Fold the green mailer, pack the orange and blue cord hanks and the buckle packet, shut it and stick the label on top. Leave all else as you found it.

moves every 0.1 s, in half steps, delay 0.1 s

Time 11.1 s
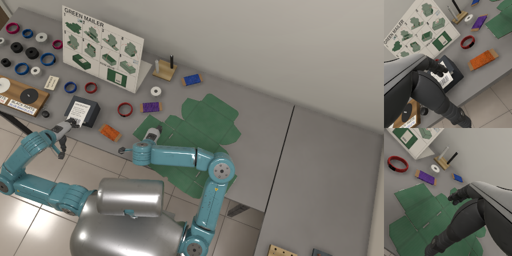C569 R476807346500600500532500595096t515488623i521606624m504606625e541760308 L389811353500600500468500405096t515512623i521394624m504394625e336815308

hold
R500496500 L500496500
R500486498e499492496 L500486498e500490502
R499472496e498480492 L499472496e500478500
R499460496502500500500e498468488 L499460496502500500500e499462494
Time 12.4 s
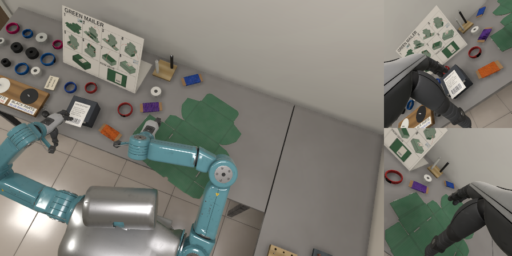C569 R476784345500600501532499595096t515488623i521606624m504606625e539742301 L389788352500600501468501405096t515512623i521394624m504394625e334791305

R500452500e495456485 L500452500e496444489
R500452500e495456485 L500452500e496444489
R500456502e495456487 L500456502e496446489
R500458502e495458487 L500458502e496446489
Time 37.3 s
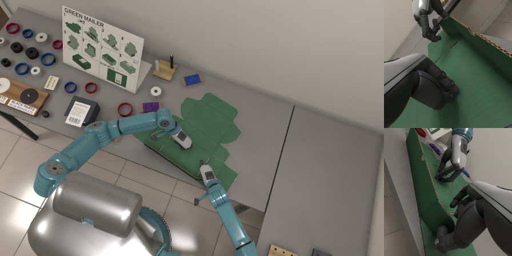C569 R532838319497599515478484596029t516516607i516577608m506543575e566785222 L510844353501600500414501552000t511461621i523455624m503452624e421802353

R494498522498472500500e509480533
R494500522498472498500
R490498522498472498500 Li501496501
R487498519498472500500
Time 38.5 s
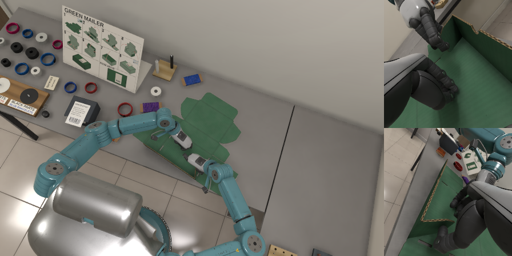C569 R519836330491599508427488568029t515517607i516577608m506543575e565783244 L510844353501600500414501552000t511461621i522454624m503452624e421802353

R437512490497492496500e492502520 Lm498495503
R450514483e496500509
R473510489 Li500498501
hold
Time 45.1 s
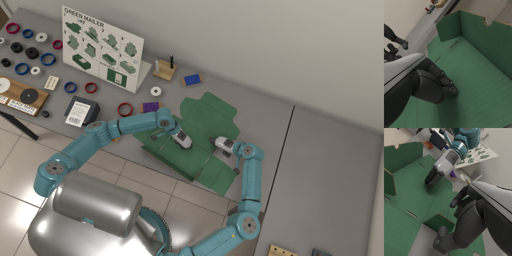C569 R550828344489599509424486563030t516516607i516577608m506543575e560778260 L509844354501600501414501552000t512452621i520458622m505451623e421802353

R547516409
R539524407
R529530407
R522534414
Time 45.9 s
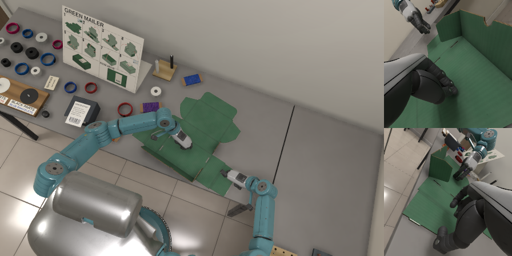C569 R562839312489599509424486563030t516516607i516577608m506543575e568781229 L509844354501600501414501552000t512452621i520458622m505451623e421802353

R500530502
R500512502
hold
hold
hold
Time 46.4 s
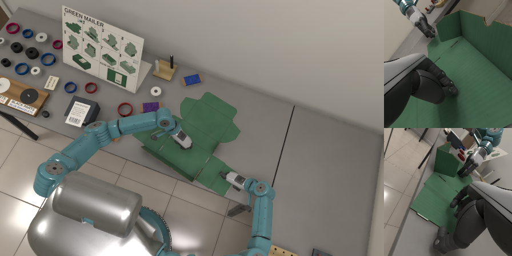C569 R562845312489599509424486563030t516516607i516577608m506543575e567782230 L509844354501600501414501552000t512452621i520458622m505451623e421801353

hold
hold
R502500502
hold
hold
R502502500
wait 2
R499512506
R496522509500498500500
R496522509
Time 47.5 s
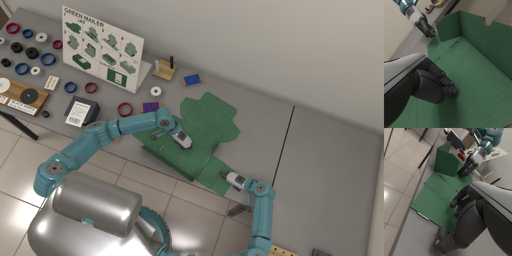C569 R562846312489599509424486563030t516516607i516577608m506543575e567783231 L509844354501600501414501552000t512452621i520458622m505451623e421801353

R495514507
R493508507
R487504509
R489500508t501501500
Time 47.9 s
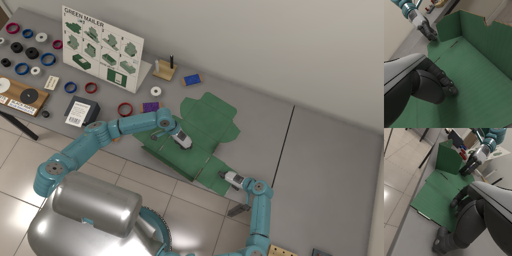C569 R560848314489599509423486563030t515516607i516577608m506543575e566784232 L509844354501600501414501552000t512452621i520458622m505451623e421801353

R493494505t501501500
R495488505
R496484503t501502499
R504490499
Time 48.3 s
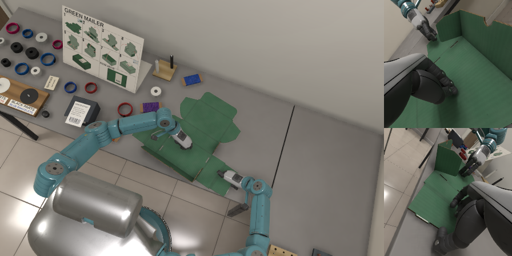C569 R560847314490599509423486563031t516515608i516577608m506543575e566784232 L510844354501600501414501552000t512452621i520458622m505451623e421801353

R511498494
R511510494t501502499
R506520497t500500499
R493518505t500499500
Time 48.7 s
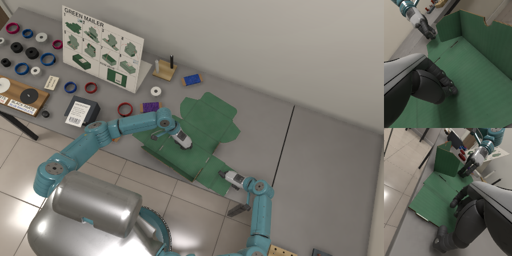C569 R561846313489599509423486563029t516517607i516577608m506543575e567783231 L509844354501600501414501552000t512452621i520458622m505451623e421801353

R488508511
R490500510t499499500
R493498507
R495488507
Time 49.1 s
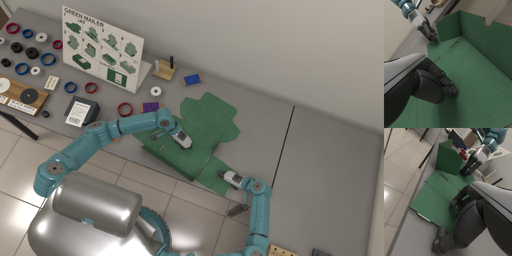C569 R560848314489599509423486563030t516516607i516577608m506543575e566785232 L510844354501600501414501552000t512452621i520458622m505451623e421801353

R493474507
R491460508
R488452511t499502499
R479446516t500503499e511472502
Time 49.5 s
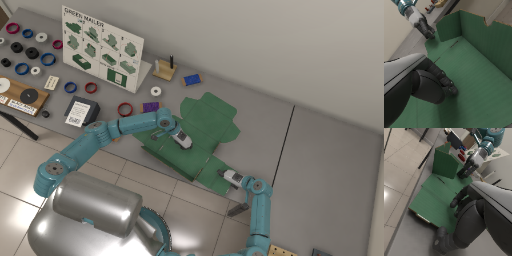C569 R559843314489599509423486563031t516515607i516577608m506543575e567783231 L510844354501600501414501552000t512452621i520458622m505451623e421801353

R470440522
R459438530500500502500
R450442536503500506500
R443450542508500511500
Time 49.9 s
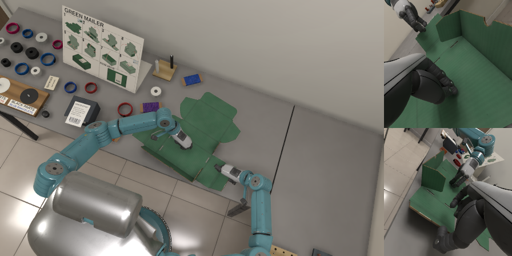C569 R554831318489599509423486563029t516516607i516577608m506543575e569777232 L509844354501600501414501552000t512452621i520458622m505451623e421801353

R441458542511500514500t499501500
R441464542514500520500
R441472542516500521500
R443482540519500523500e491522516
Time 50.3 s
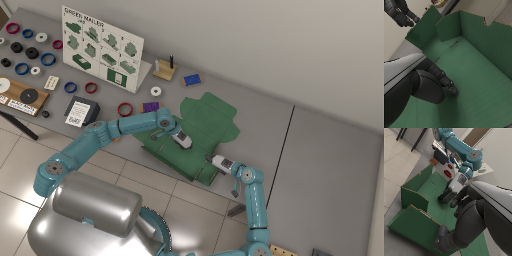C569 R541821326480597516425474561028t516517607i516577608m506543575e568778236 L509844354501600501414501552000t512452621i520458622m505451623e421802353

R445488539519500523500
R448498537519500523500
R452504534519500523500
R457510531516500519500t500499500
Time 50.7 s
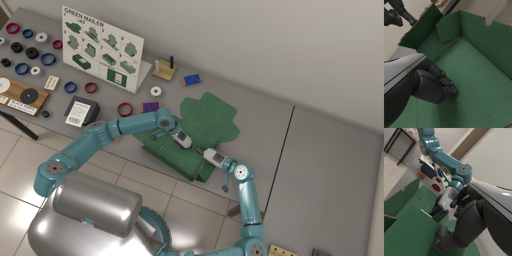C569 R529818335465589529431455557028t515518607i516577608m506543575e565784239 L509844354501600501414501552000t513452621i520458622m505451623e421802353

R466512525511500514500t501499500
R481510516506500509500
R497504505t501499500
R515498493497500496500
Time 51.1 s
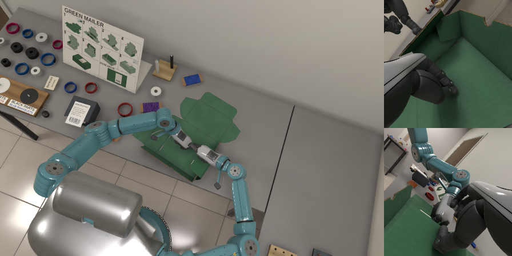C569 R521819340456582536436443552028t516517606i516577608m506543575e562791242 L509844354501600501414501552000t513452621i520458622m505451623e421802353

R529492482492500491500
R549484470487500486500t501499500e524456477
R565476459484500481500e529446472
R573472455481500477500t500499500e527444470
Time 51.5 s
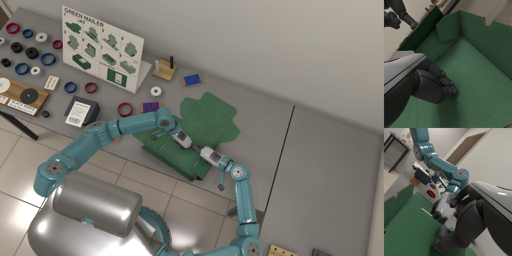C569 R527817336461586532433449555029t516517607i516577608m506543575e564786239 L509844354501600501414501552000t513452621i520458622m505451623e421802353

R569472456481500477500t500499500e522448475 L496520499
R558470464481500475500t500499500 L494502501
R544472473479500476500 L490476502
R529478482482500481500t499500500 L489438506498498502500
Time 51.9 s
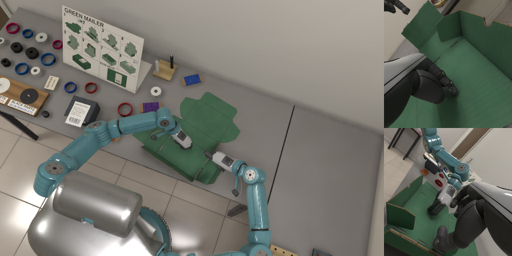C569 R541811326476595520427469560029t516516607i516577608m506543575e569775234 L509844354501600501414500552000t512452621i520458622m505450624e421801353

R518484488489500486500 L487406509500496500500
R509492494495500493500 L475406507500496500500
L462418505
L438440504498498500500
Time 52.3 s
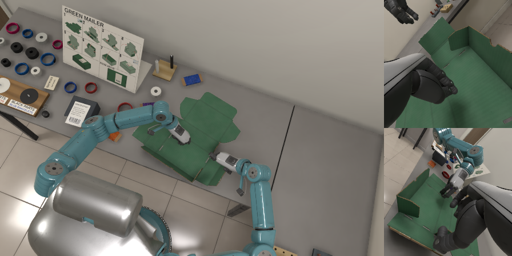C569 R546808323486598512424482563030t516516607i516577608m506543575e570770235 L506828355500600501413500550000t512452621i520458622m505450625e418797357

L416458500
L402474497t506477487i499513493m500511495
L402482497t504484492i500508496m500508497
L418488496t503491496i501503499m500505499
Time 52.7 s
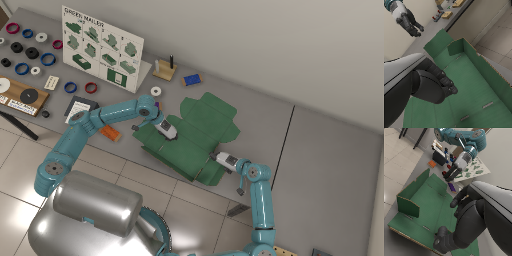C569 R546808323486598511424482563029t516516607i516577608m506543575e570770235 L490818355500600500413500549000t512451621i520458622m504450625e404795361

L440492497t503499499i503499501m502501500
L467496498t503506501i505494503m501500501
Lt500506501m500499501
Li502495502
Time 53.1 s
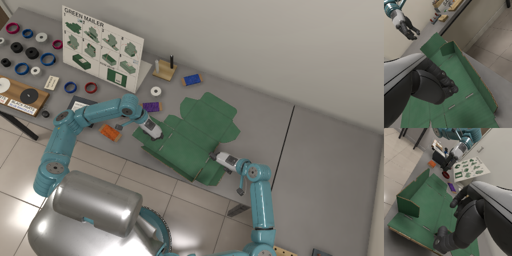C569 R546808323486598511424482563029t516516607i516577608m506543575e570770235 L476816354500600500413500549000t512453621i522455624m503449626e392794361

hold
Lt500504501
hold
hold
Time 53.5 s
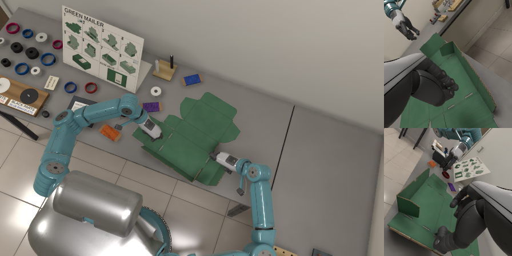C569 R546808323486598511424482563029t516516607i516577608m506543575e570770235 L476816354500600500413500549000t512457621i524451625m503448627e391794361

R498500498 Lt501487495i498509497m501505497
Lt504473487i497518491m501510494
Lt505468481i496522488m502513492
Lt504477487i499514492m502510494
Lt504485491i502509495m502509495
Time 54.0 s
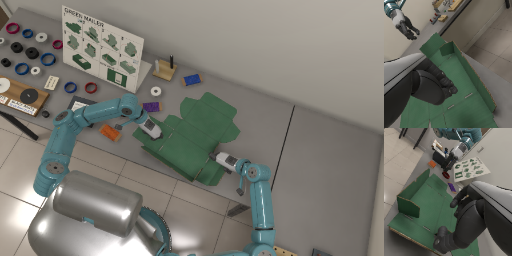C569 R546808323486598511424482563029t516516607i516577608m506543575e570770235 L476816354500600500413500549000t510452620i519457623m502448626e392794361

Lt503493496i504503499m499508497
Rt505512503i505492505m499497505 Lt503500499i506498501m502504498
Rt506526499i505492504m499500508 Lt502506502i506493503m502502500
Rt505526499i505492504m500500508
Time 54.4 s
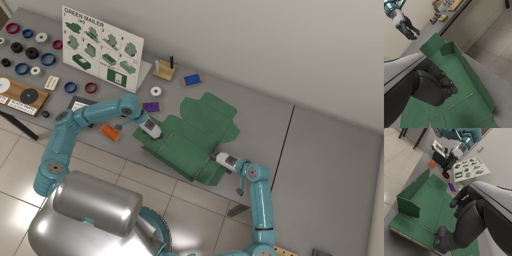C569 R546808323486598511424482563027t516518608i517576609m506543576e570770235 L476816354500600500413500549000t510452619i522457623m502447627e392794361

Rt503526496i502491503m500500508
Rt501518497i501491502m500499506 Li500499501
Rt500512499i500491502m500499506 Li499500500
Rt498505502i500491502m500499506 Lm500501499
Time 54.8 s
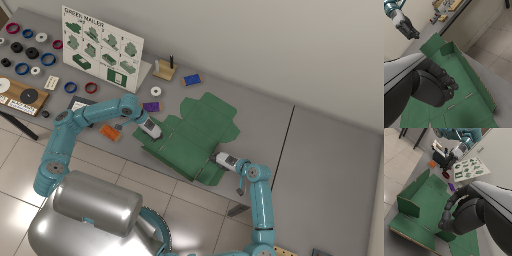C569 R546808323486598511424482563000t521549606i522565614m506542587e570770235 L476816354500600500413500549000t511456621i524450626m503448627e392794361

Rt497502505i499491501m500500506 Lt500488495i497510496m500506497
Rt497500506i499491501m500500506 Lt500493498i499504499m500504498
Rt498499507i499491501m500500506 Lt499501501i499498501m500501500
Rt498499506i500491500m500500506 Lt500503501
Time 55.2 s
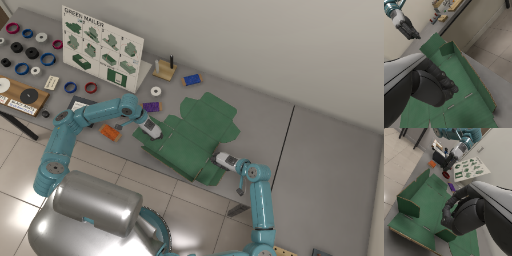C569 R546808323486598511424482563000t520551612i522560619m506541593e570770235 L476816354500600500413500549000t510455620i522456623m502449626e392794361

Rt497499505i499491500m500500506 Lm501501499
Rt497499504i499491500m500500506
Rt497498503i499491499m500501506 Lt500501500m500501499
Rt496496504i499492500m499501506 Lt499506502i501492503m500501499
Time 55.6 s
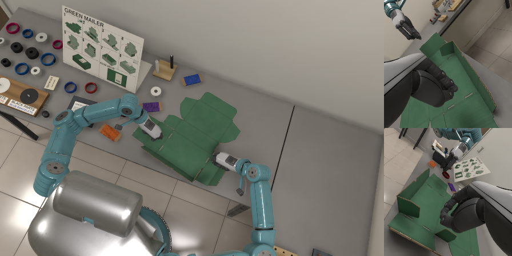C569 R546808323486598511424482563000t520548619i521558623m506541598e570770235 L476816354500600500413500549000t510456621i522452625m503448626e392794361

Rt496496503m499501506 Lt497519504i501478504m501511484
Rm500501506 Lt497538504i499458503m503513466
Ri500495498m500502506 Lt498543501i495451498m501506455
Rm500502506 Lt503538497i495466497m500498468
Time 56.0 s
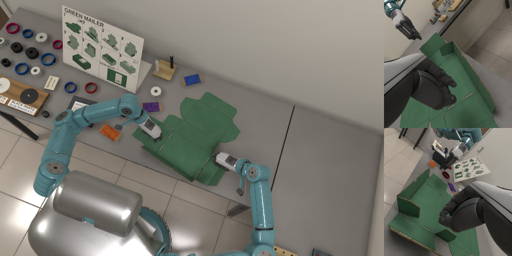C569 R546808323486598511424482563000t517542623i521553625m505542605e570770235 L476816354500600500413500549013t508474625i522434629m505459610e392794361

Rm500503506 Lt504523497i495480495m501494482
Rm500503506 Lt504511498i497492497
Rm500503506 Lt503504499m501499497
Rm500503506
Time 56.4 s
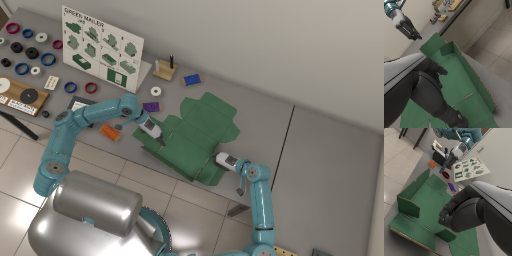C569 R546808323486598511424482563000t517542624i521553624m505544612e570770235 L476816354500600500413500549069t511511623i517397625m505456576e392794361

Rm499504506 Lt502501500
Rm499504506
Rm499504505
hold
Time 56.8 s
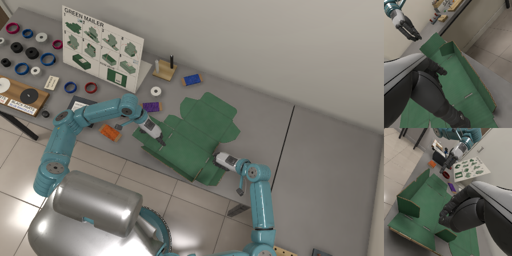C569 R546808323486598511424482563000t516542623i521553624m504548619e570770235 L476816354500600500413500549071t514513622i516398625m506456575e392794361

Rm500501501
Lt501495501i499501500
R490502510499500496500 Lt501487502i499507501
R474502525500500492500 Lt501484501i499511500
R456504547501500485500 L489506496t500485495
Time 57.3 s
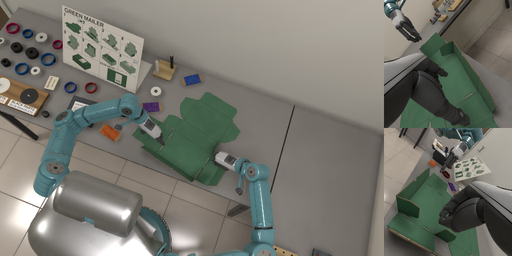C569 R544808325488599511424484563000t516542623i521553624m504550622e570770235 L476816354500600500413500549059t515505624i515405627m506456575e392794361

R441506565502500481500e490490563 L473512489500500498500t500487489i500504498
R431512575504502479500e484488574 L451522479497500494500t500488483i500506490e432502487
R432520577506502476500 L431532473496500493500t500494490i501511483
R442538566508502478500 L422536468496500493500t500495493i501510484
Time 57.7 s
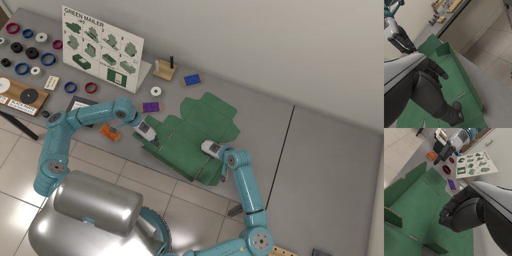C569 R533810338502599513423493563000t516542623i521553624m504550622e568768248 L469819351502600499413503549036t516487612i515415621m506456575e384795360

R456560556509500484500 L424538468496500493500t500495497i500502502m500500499
R471584540510500488500 L440544475495500495500t500499499i499495505
R484596532512500489500 L460552485t500499501i500502498
R489598525513500491500e480544510 L483556495498500498500t501493499i503513489m500501497
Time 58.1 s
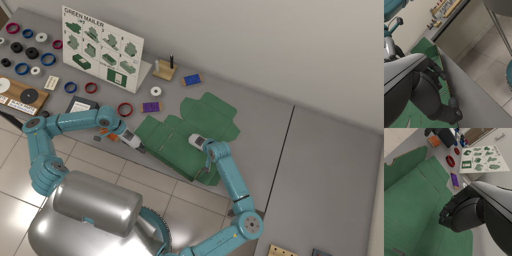C569 R525824349513597519422498563000t516542623i521553624m504550622e562773259 L455828346507600496413508549031t516483608i515418616m506456574e364793353

R490592522511500494500e480542510 L496560503t501485496i503519487m500500497
R495578515507500496500e481538508 L501556506t500503499i499496499m500501500
R497560507504500497500 L503548506t500506500i499494502m500500502
R502540502 L503530504t500509501i499490503
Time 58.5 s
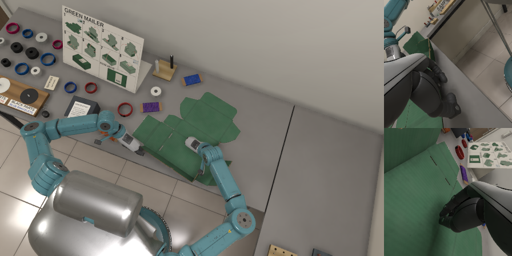C569 R523842354517595525422497563000t516542623i521553624m504550622e558782262 L454840346508600495413509549019t516477606i517429607m506457572e361795349

R504532499502500500500 L500514500i500497500
R507530496i499497499 Lm500500501
Rt501505499i499496499 Lt500501500
Rt501507498i499494498
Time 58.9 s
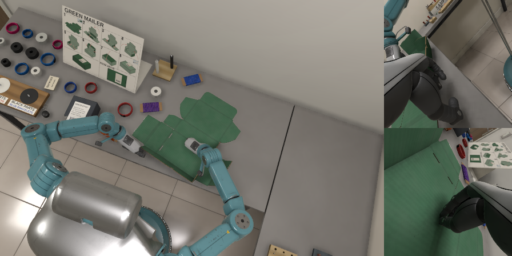C569 R523844354517595527422496563000t515541623i521551623m504550622e557784262 L454843346508600496413509549028t516483607i516423608m506457574e362797348

Rt503508498i500493498
Rt504510497i500493497 L503500504
Rt505512496i500492496
Rt505514496
L505500505
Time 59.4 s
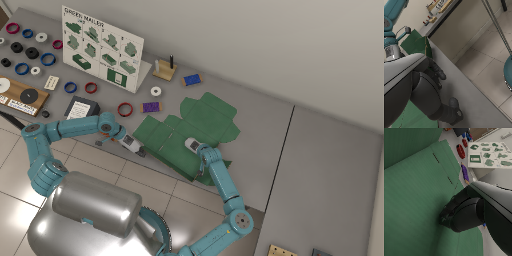C569 R523844354517595527422496563000t515542624i521550623m504550622e557784262 L454843346508600496413509549029t516483607i516423608m506457574e362797348

hold
hold
hold
L512506518
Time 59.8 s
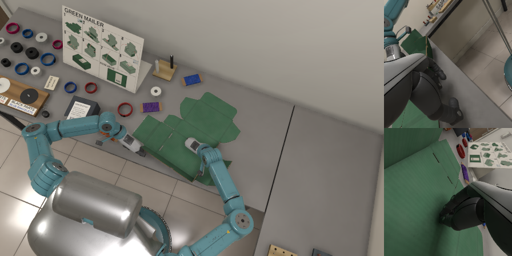C569 R523844354517595527422496563000t515543624i522551623m504550622e557784262 L455842346508600496413509549029t516483607i516423608m506457574e362797348

L521508535
L523500544
L524492550
L532484549
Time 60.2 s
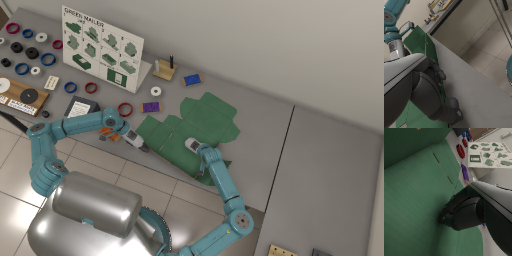C569 R523844354517595527422496563000t515543624i522551623m504550622e557784262 L458843353508600496413509549029t516483607i516423608m506457574e366799350

L543478541
L555478520
L561482500
L561490478
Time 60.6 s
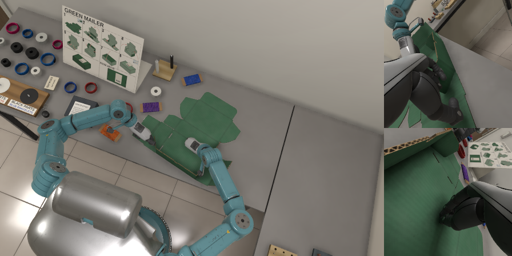C569 R523844354517595527422496563000t515543624i522551623m504550622e557784262 L467838359508600496413509549028t516483607i517424608m506457574e376800354

L553498461i499498500
L543508447
L531514441i499498500
L518518447i500498500
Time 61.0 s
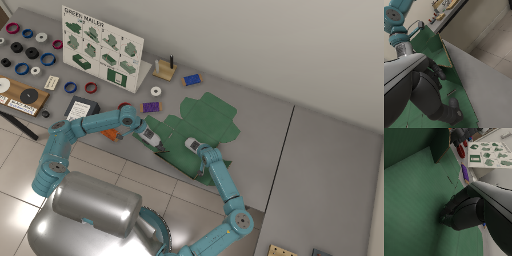C569 R523844354517595527422496563000t515543624i522551623m504550622e557784262 L477838350508600496413509549028t516483607i516423608m506457574e385803354

L508520458
L504514477
hold
Li500499500
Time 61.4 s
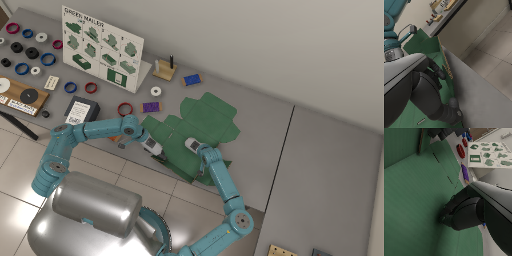C569 R523844354517595527422496563000t515543624i522551623m504550622e557784262 L478841342508600496413509549029t516483607i516422607m506457574e386806351

L501502504
L506504521
L512504542i499500500
L517504564i500501500
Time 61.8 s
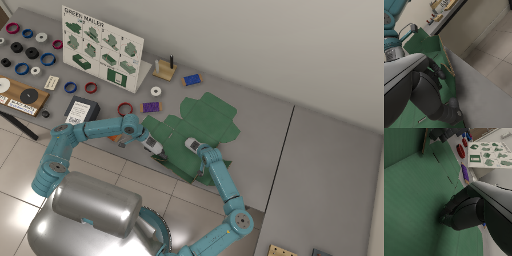C569 R523844354517595527422496563000t515543624i522551623m504550622e557784262 L479841345508600496413509549029t516483607i516421607m506457574e386806352

L513504577
L495502576499500496500
L470498573497500494500
L448494576497500494500
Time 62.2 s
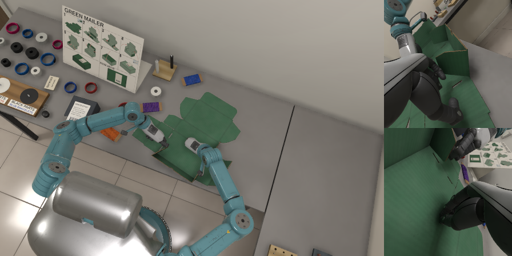C569 R523844354517595527422496563000t515543624i522551623m504550622e557784262 L479841359509599495413511549029t516483607i516422607m506457574e389804354

L440490579497500494500
L439486575
L444486568
L459498553
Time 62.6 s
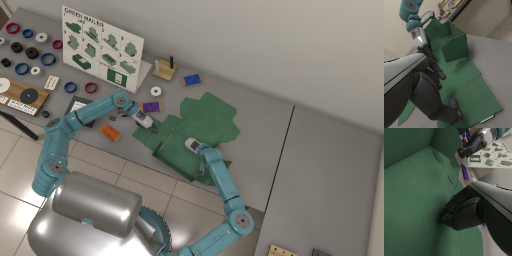C569 R523844354517595527422496563000t515543624i522551623m504550622e557784262 L467838375513599493414514549029t516483607i516422607m506457574e382800356

L474516536
L489532518
L498540509
L502528502
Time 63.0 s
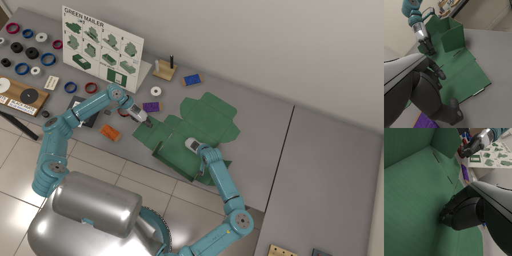C569 R523844354517595527422496563000t515543624i522551623m504550622e557784262 L462842381513599493414514549029t516483607i516422607m506457574e381798356

L502512502
hold
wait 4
L500504502
hold
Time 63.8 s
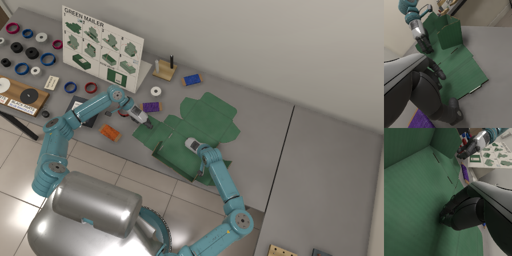C569 R523844354517595527422496563000t515543624i522551623m504550622e557784262 L462844381512599493414514549029t516483607i516422607m506457574e381799356

hold
L503502504
hold
L504508501
L504520501
L506526499
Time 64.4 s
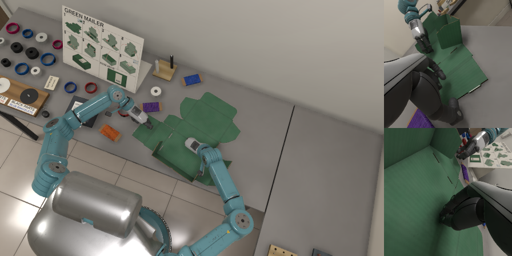C569 R523844354517595527422496563000t515543624i522551623m504550622e557784262 L462845381512599493414514549029t516483607i516422607m506457574e381800356

L506520501
L510510498
L513506493
L515502493
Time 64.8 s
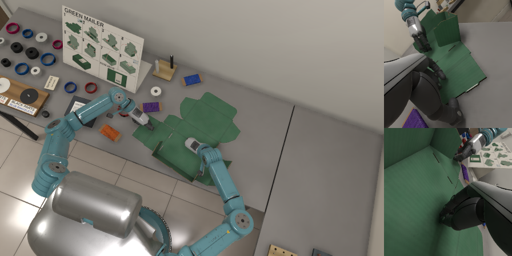C569 R523844354517595527422496563000t515543624i522551623m504550622e557784262 L463848380512599493414514548029t516484607i516422607m506457574e382801355

L511498496
L509492496
L506486497
L500488502t500497498
